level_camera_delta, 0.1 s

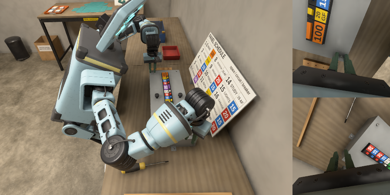R 163 588 386, 1 100 1, -74 1 67, 20. L 25 630 939, 0 100 1, -100 0 -9, 17. Base. Camera 1565, -2 68 73, 100 2 0

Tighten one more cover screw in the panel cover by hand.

R501500501 L501503503501440499501 B500500500
